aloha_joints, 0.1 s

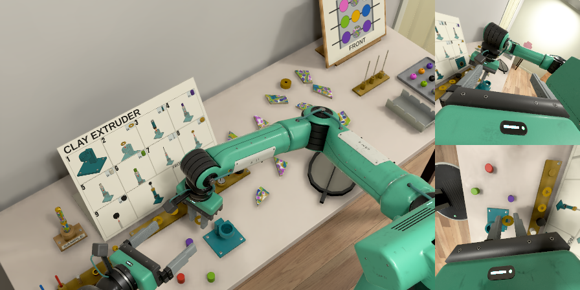R joints 76 28 -71 102 -100 100 -17, 565 -71 899, 1 7 -100, 100 -3 1, 27. L joints 39 27 -16 111 -66 74 -21, 515 82 1080, -12 -99 -7, -94 9 32, 110. Torso joints 546. Base. Camera 126 458 2044, 37 -51 -78, -81 -58 0
[0.676, 0.474, -0.279, 1.945, -1.146, 1.295, -0.367, 1.00, 1.321, 0.483, -1.246, 1.784, -1.742, 1.748, -0.296, 0.24, 0.546, 0.000, 0.000, 0.000]

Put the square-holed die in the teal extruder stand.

[0.676, 0.473, -0.279, 1.945, -1.146, 1.295, -0.367, 1.00, 1.317, 0.484, -1.279, 1.794, -1.757, 1.760, -0.396, 0.20, 0.546, 0.000, 0.000, 0.000]
